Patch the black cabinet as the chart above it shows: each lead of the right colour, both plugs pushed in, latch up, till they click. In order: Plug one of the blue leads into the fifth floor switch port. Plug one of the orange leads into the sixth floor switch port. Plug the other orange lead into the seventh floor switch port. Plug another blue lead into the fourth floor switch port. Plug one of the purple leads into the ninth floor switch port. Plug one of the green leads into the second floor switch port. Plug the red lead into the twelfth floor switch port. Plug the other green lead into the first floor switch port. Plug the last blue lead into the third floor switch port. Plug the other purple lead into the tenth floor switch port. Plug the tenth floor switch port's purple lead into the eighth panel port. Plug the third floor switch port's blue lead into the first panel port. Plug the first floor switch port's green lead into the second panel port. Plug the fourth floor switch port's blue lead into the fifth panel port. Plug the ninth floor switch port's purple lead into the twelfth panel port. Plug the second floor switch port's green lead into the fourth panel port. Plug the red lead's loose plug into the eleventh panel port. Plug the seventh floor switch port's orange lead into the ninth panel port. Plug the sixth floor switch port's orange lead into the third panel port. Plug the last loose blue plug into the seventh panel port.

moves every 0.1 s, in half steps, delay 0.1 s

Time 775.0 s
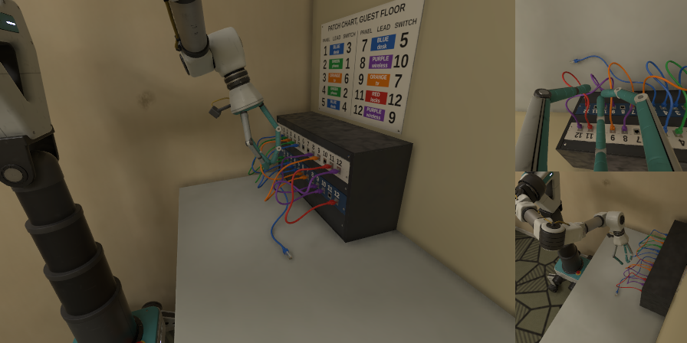C524 R503561397530595491541496591016t500471700i506503700m494503700e469452320

R486544379503546506500
R485558385503544504500e476566404
R484574391503540504500e472576408
R485584399504538503500
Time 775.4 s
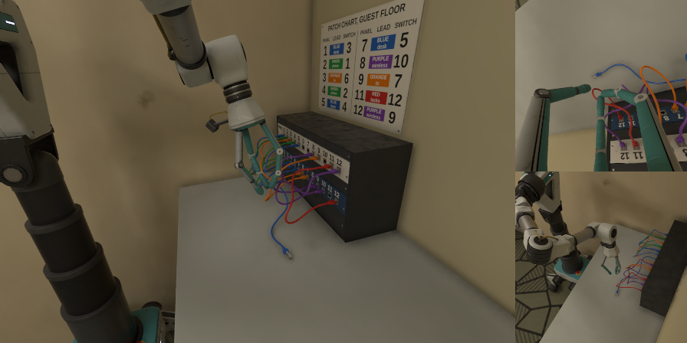C524 R501569376523596486564496577016t500471700i506503700m494503700e466462303

R487590401504538503500
R488592404504538501500
R487584412504534501500e460570432
R489570428504526501500e465558445
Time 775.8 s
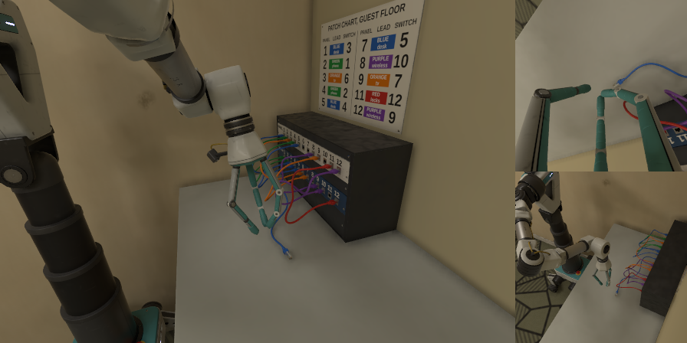C524 R499583360519597484578496563016t500471700i506503700m494503700e462471294

R490546450502518500500
R495522475
R497506494
hold
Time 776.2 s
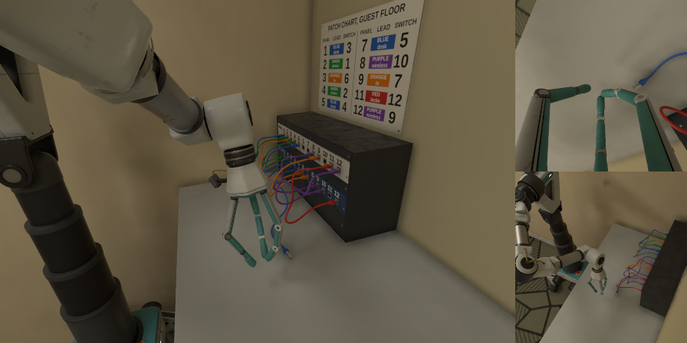C524 R498593350516597483585495552016t500471700i506503700m494503700e458478287

hold
R504522513502494500500
R513544524504488501500
R523560539504486501500
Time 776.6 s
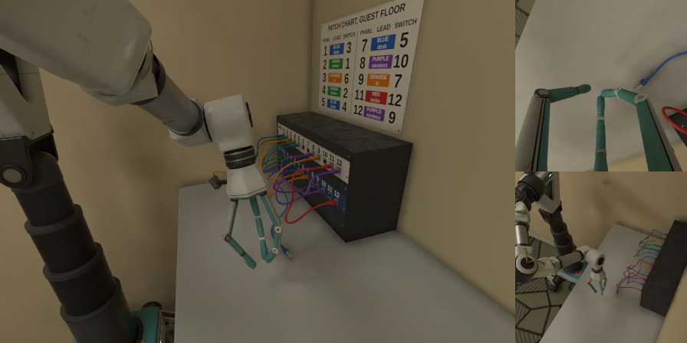C524 R498595351516597484585495553016t500471700i506503700m494503700e458480289

R531556553504486501500
R536538561502490500500
R536520563
R538506565e528508562
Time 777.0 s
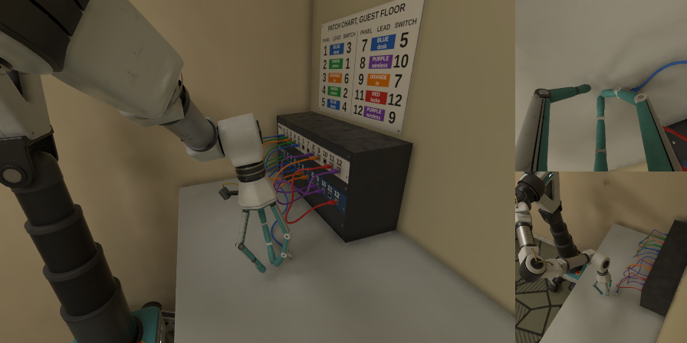C524 R504604359516598487581495559016t500471700i506503700m494503700e463485298

R538502563e526504562
R536498561
R531498553
R520498535
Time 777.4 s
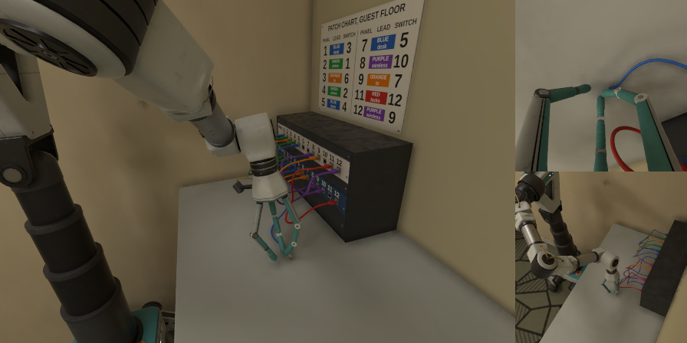C524 R510605370516598487580495559016t500471700i506503700m494503700e467486309

R508498517
hold
hold
hold
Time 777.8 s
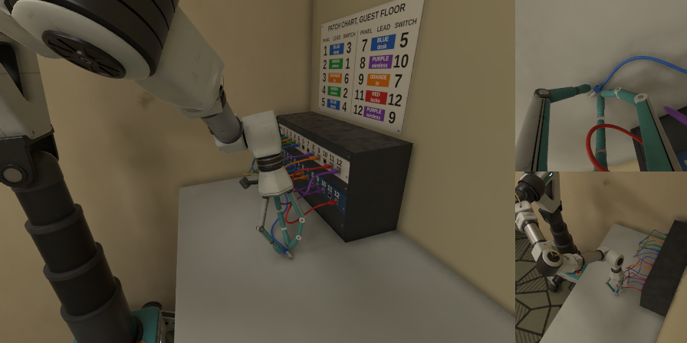C524 R512605373517598487580494559016t500471700i506503700m494503700e468486311

R500504502
R500512502498502498500
R500518502
R500516502498504498500
R500510500
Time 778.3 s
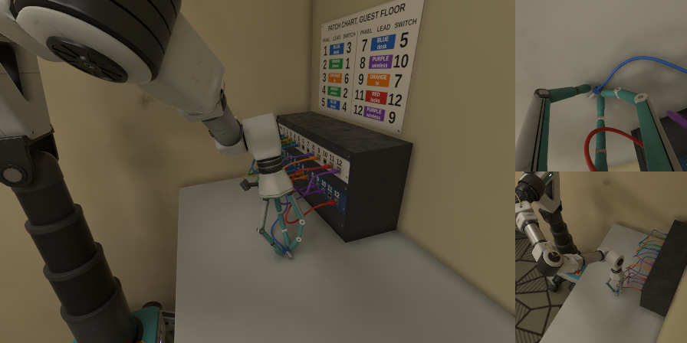C524 R513607373517598486581494559016t500471700i506503700m494503700e468488312

R498504500
Rt500501500
hold
hold
Rt500504500i496498500m504499499
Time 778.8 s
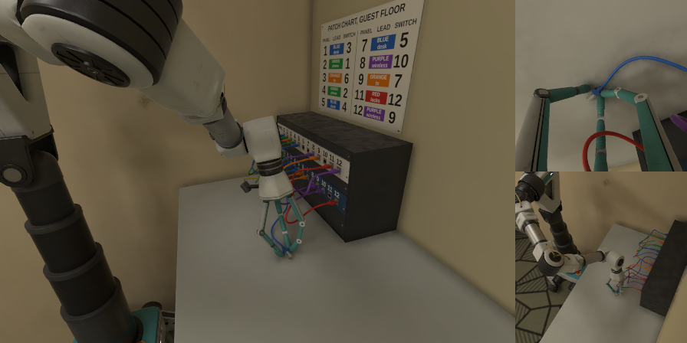C524 R513608373517597486581494558015t500471699i506503700m494503700e468488313

hold
Rt500504501
Rt500504500
Rt500505500
Rt500505500
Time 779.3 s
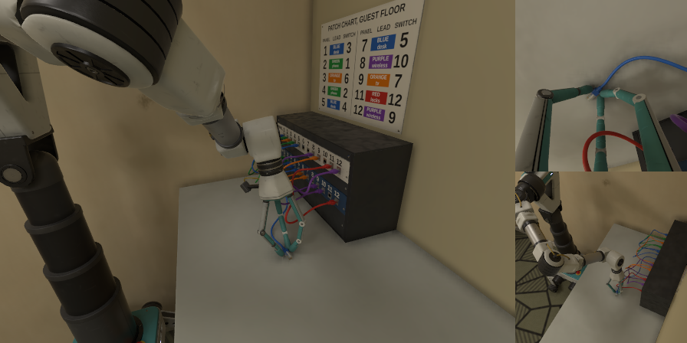C524 R513608373517597486581494558011t500476700i505502700m494502700e468488313

Rt500503499i494497498m506498498
Rt500508497i487493494m513494494
Rt500513495i481489490m519490491
Rt500513496i480489490m519490491
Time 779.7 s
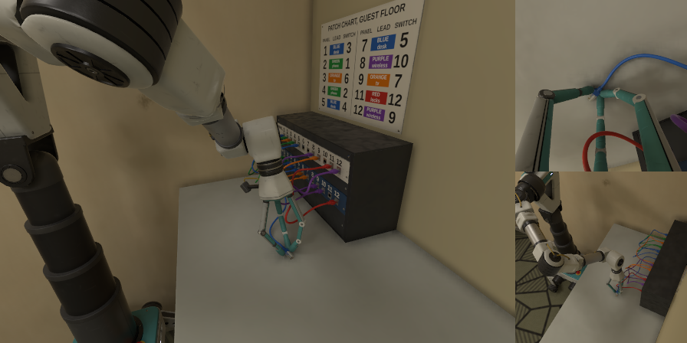C524 R513608373517597486581494558007t500479699i504501699m495501699e468489313

Rm519491491
hold
R496496499
R498492500
R496478501498500500500t500510498i484491493m516493493
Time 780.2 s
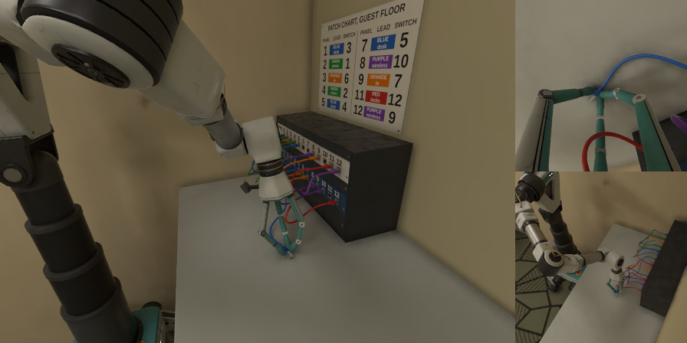C524 R513608373517597486581494558007t500479698i503501699m495501699e468488312

R494456503t500507498i486493494m514494494
R473442507495502491500e502468488
R440438510488504480500
R413442521483498474500
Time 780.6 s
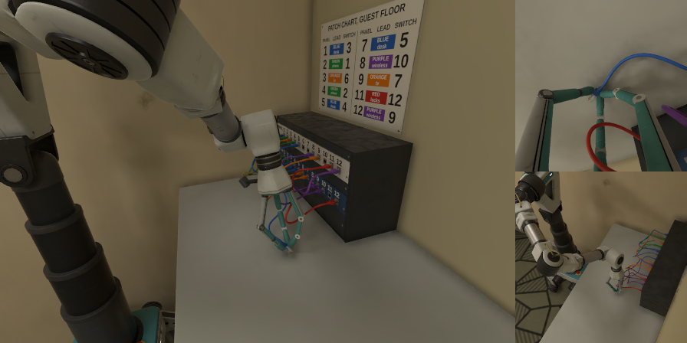C524 R512603373518597485582494558007t500479698i503502699m495501699e468486311

R402440538483488474500
R408440553486474480500t500509498i485492494
R422440558489464489500t500508498i486492494
R433442562491458493500e512472534
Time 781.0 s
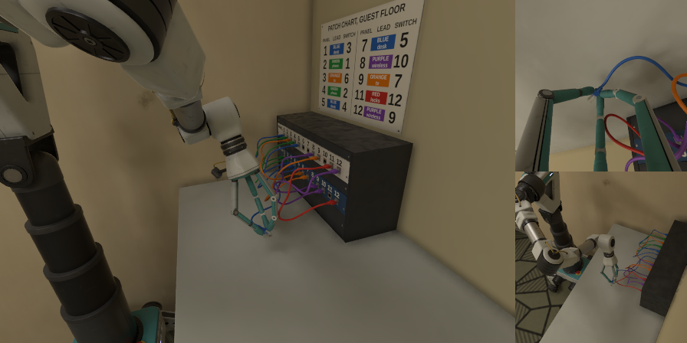C524 R496591379535591478575487565007t500479698i504502700m495501699e470482315

R442444561493456495500e510470530
R450448560493454495500e510468532
R460450557495454495500e507470523
R470452557495454493500e506470519
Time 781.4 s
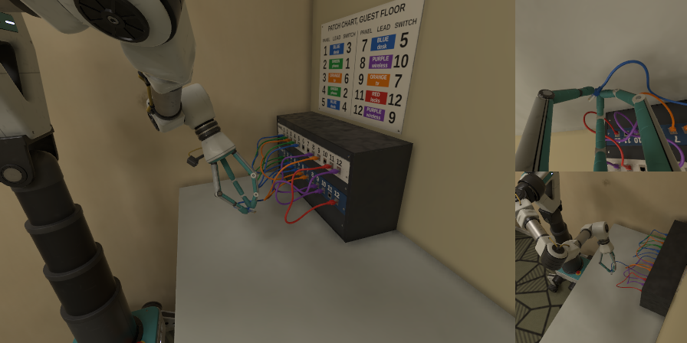C524 R488583388542589484558488581007t500479698i504501700m495501699e471478319

R479454554495454493500e504470515
R483458552495454493500e503480510
R487460551497454494500e500490498
R490458549497454492500e498498488
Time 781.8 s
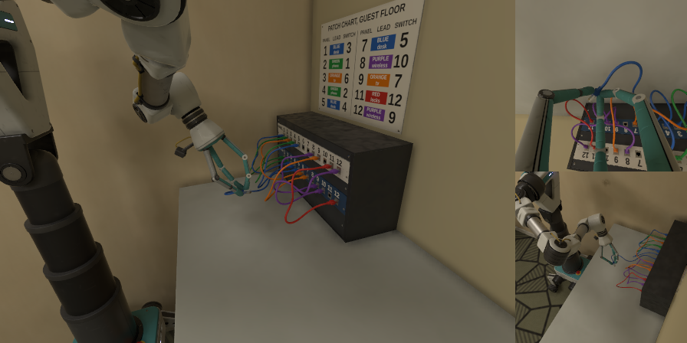C524 R484575399549587495530489595007t500479698i504501700m495501699e472473324

R494458548497454492500
R500458548499454492500
R510460548499454492500
R522462547499454490500
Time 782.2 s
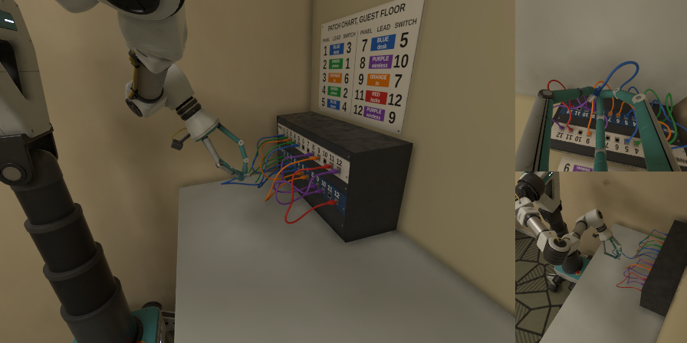C524 R484568408553585508502489599007t500479698i504501700m495501699e472471323

R532462545499452490500
R541466544501452490500e489492460
R549466543501454492500e490498450
R563472541503454492500e488496454
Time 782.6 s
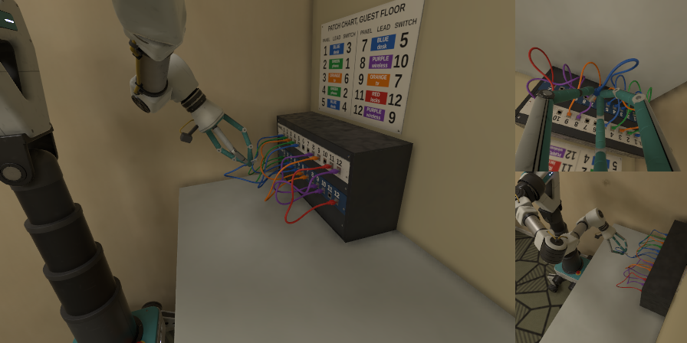C524 R490562417553582523474490596007t500479698i504501700m496501699e471468318

R581478541503456492500
R598490539503458494500
R608500534501462496500
R609508528501470496500
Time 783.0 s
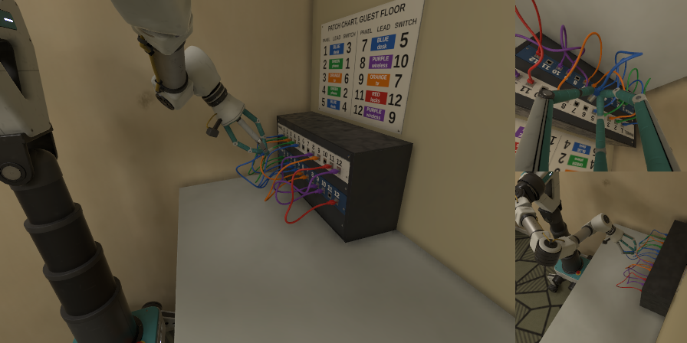C524 R504559425548580536451490586007t500479698i504501700m496501699e470465315

R599516527501478494500
R579524525501486492500
R560526522501492490500
R538520515
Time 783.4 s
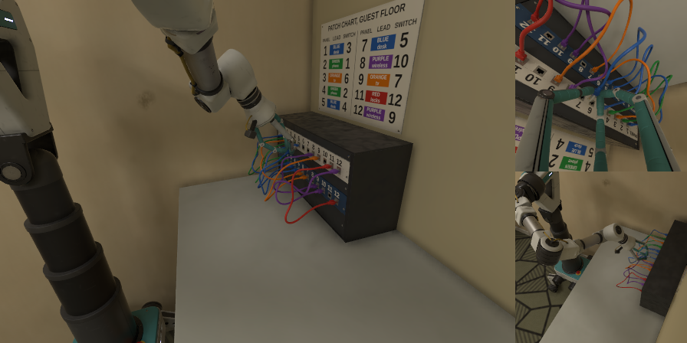C524 R519562429545579542440492580007t500479698i504501700m496501699e471466317

R519512509
hold
hold
hold
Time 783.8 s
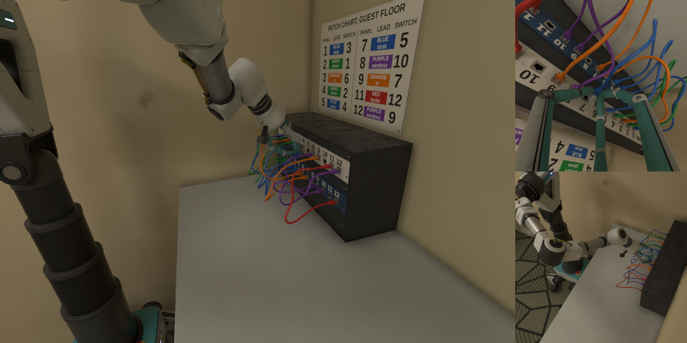C524 R525564431547577543439493579007t500479698i504501700m496501699e471469319

hold
R503498506492510501500
R509496511484518502500
R510496513484516502500
R509498509
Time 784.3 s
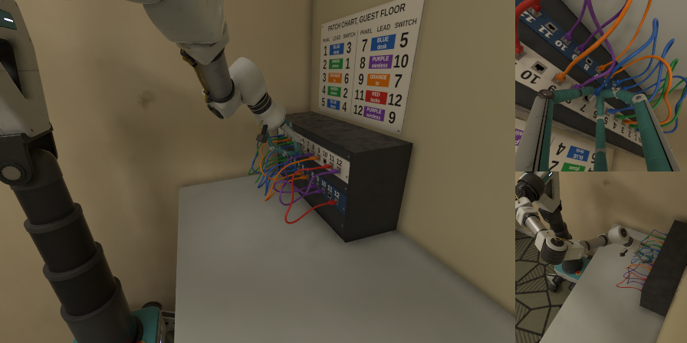C524 R526565431549579537443497582007t500479698i504501700m496501699e472467326

R504502499
R503506490
hold
hold
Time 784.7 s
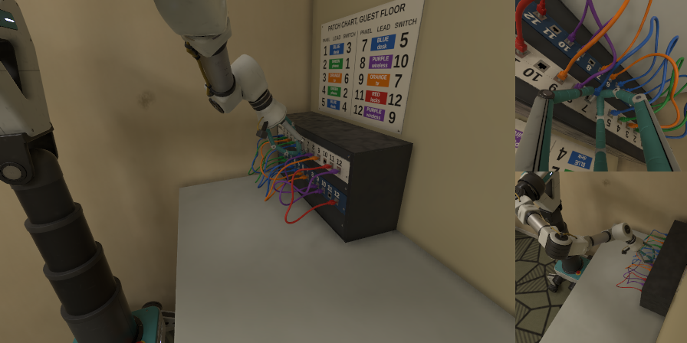C524 R527565431549580533446499584007t500479698i504501700m496501699e472467327

hold
Rt500508498i485492493m514493494
Rm513494494
hold
R500498502499504504500m514493494
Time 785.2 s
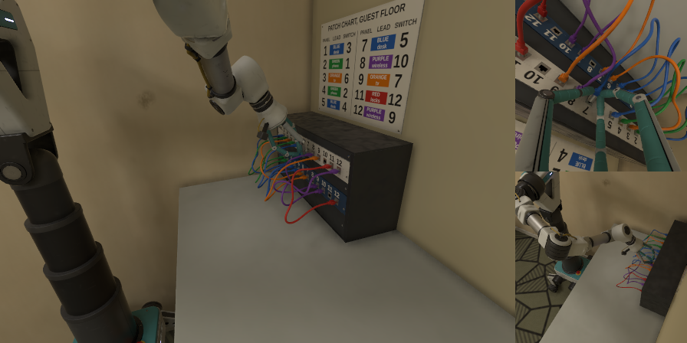C524 R527566431549580533445499584007t500479698i504501700m496501699e473467327

R503494504498508512500t500510498i483491492m516492493e501504506
R505492505497510520500t500511497i481490491m518491492
R505490507497512526500i480489490m518490491
R505490509499512522500t500511496
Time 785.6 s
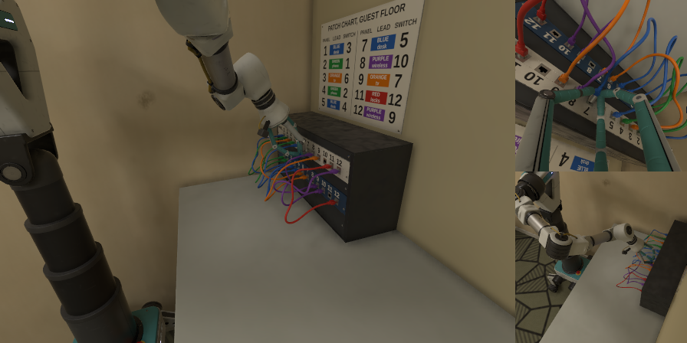C524 R528565431544584530449496586006t500480698i504502700m496502699e473466329

R501492508502514516500
R501490508505518509500t500511497
R501488510507522505500
R503486510506520501500
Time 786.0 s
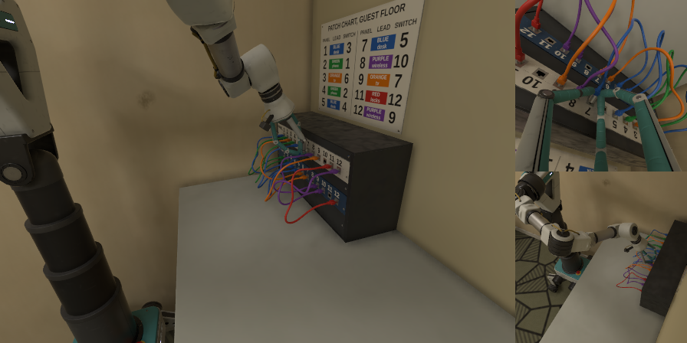C524 R528565431539588528456491590006t500480698i505501700m497501699e473464331

R504488513502514498500
R505490511499508496500
R507492509499506496500
R507492507501506494500
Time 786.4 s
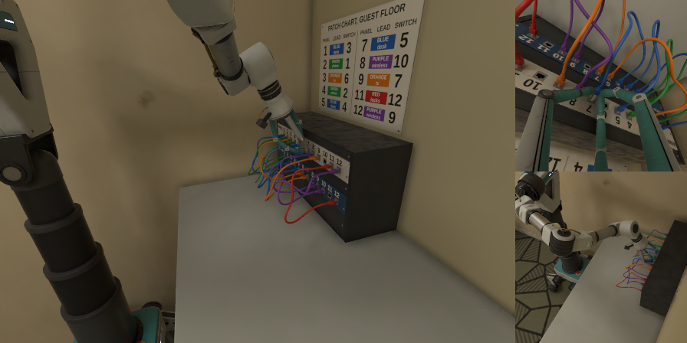C524 R528564433541588525465489593006t500479698i505501700m497501699e473465334

R507492507501506492500
R507492507501506492500
hold
hold
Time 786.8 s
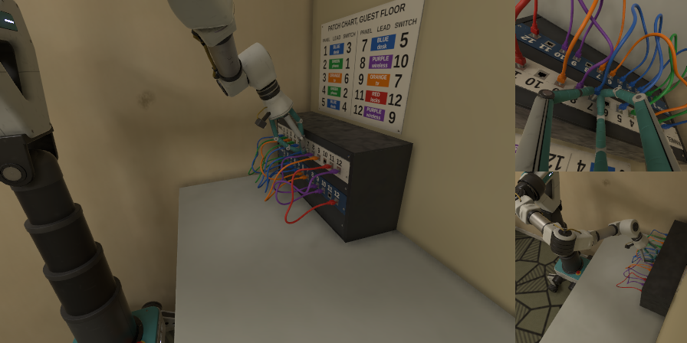C524 R529563433544587524468490594006t500479698i505501700m497501699e473465334

hold
hold
Rt500494500i501503500m497502501
hold
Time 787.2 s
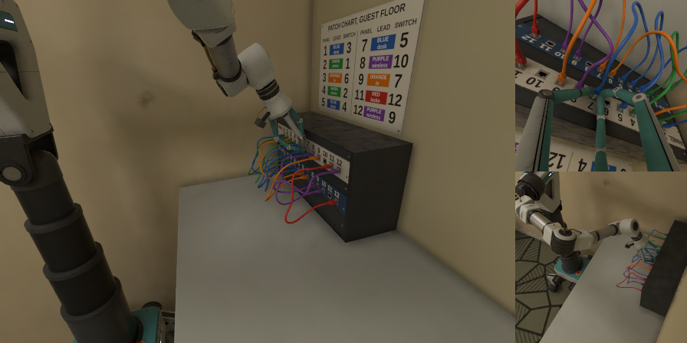C524 R529563433545586524469490595008t500478698i506501700m497501699e473465334

Rt500495500
Rt500496500m498502500
Rt500498500m497503501
Rm495504501
Rt500500501m494504502
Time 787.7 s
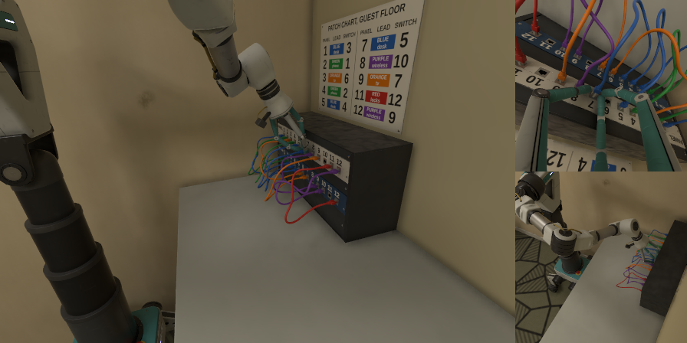C524 R530562433545586524469490595015t500472698i507504700m495504699e473466334

Rm493504502
Rm493503502
Rm493501502
Rm493500502
Rm493499502
Rt500500499m494498501
R500498502m495497501
R496498499498496502500t500503501i496497500m504498500
R488500496491492505500t500502502
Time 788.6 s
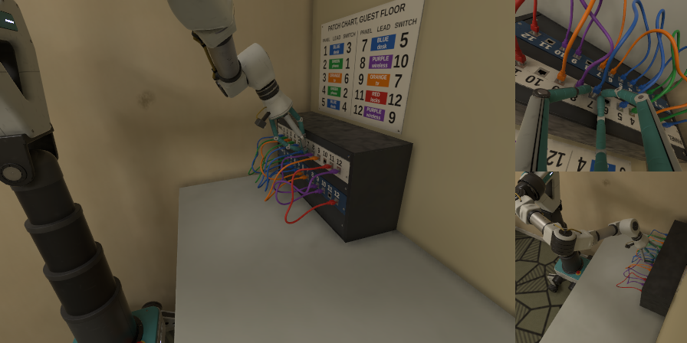C524 R530562433545586524469490594015t500472698i506504700m494503700e473466334

R479500493485486506500t500503501
R469500490479480507500t500505500i497499499m503499499
R471500490481482506500t500506500
R481500493487488504500t500505500
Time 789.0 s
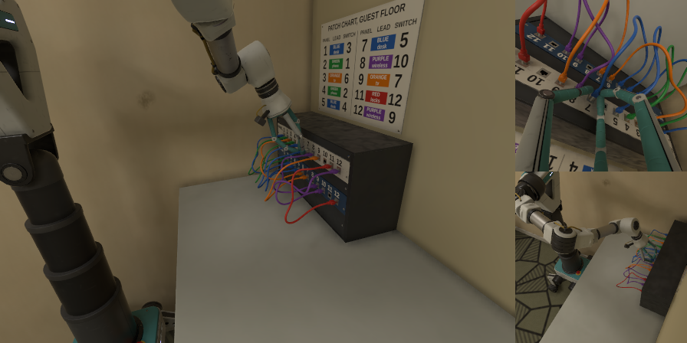C524 R526563432541589520461497592009t500478700i505502701m495502701e473463335

R490498497t500505500
Rt500505500
Rt500506500
Rt500507497i489495495m511495495
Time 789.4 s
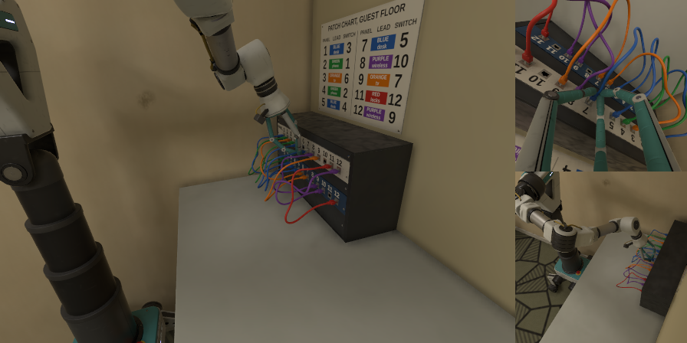C524 R525563431539590518457500590005t500484700i505502701m495502701e473461336

Rt500521492i471484485m529484485
R498498502t500530487i461478476m540478476
R498498500t500530487i461479476m539479476
Rt500532486i459478474m541478474
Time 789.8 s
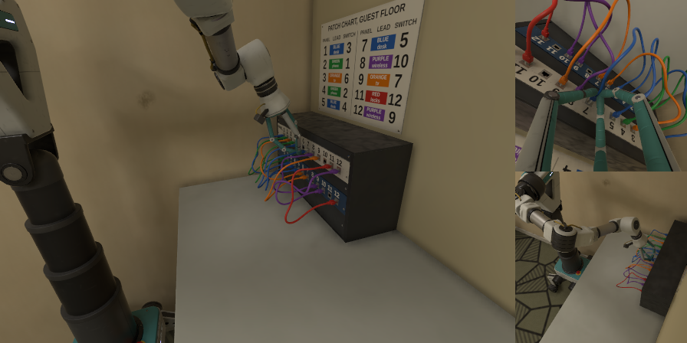C524 R525563430539590518458500591001t500486699i503500699m497500700e473461336

Rt500535483i455476469m545476469
R500498502t500539481i451474465m549473465
R501498504m549473464
R503498506
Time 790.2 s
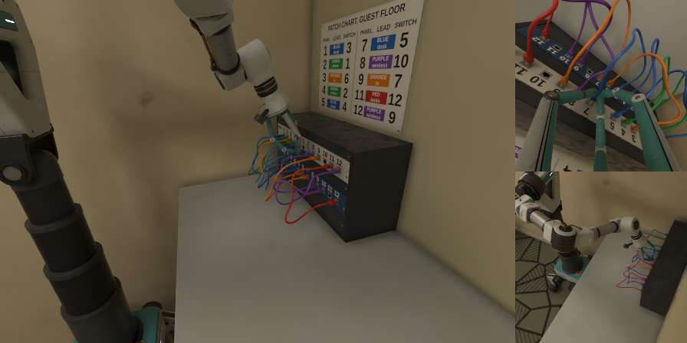C524 R525563430539590518458500591000t500487698i503500699m497500699e473461336

R505498509
R509496509
R513496510
R517494508
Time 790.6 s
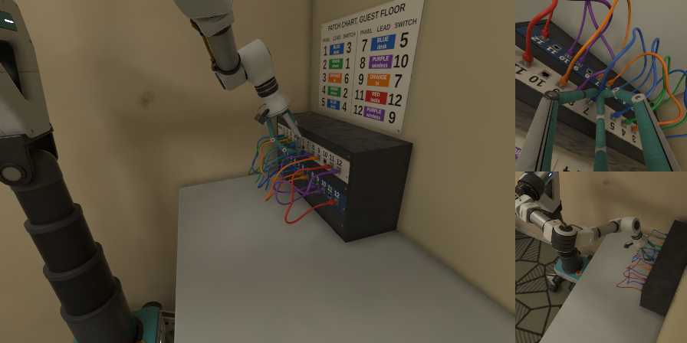C524 R526564431538591518458500591000t500487698i503500699m497501699e473461337

R521494509
R523492509m549473465
R525492511
R529492512
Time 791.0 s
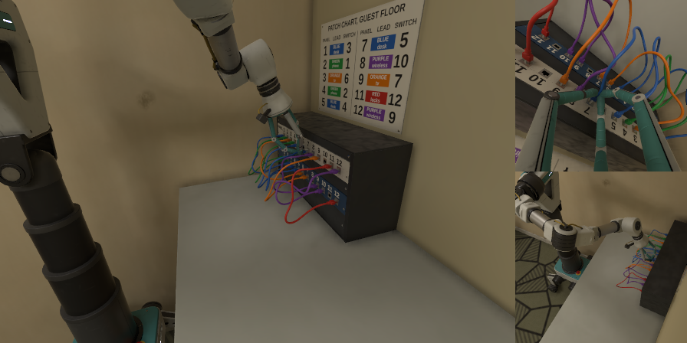C524 R527563431538591518458500591000t500487698i503500699m497501699e473462338

R523494509
hold
R519494507
R511494506
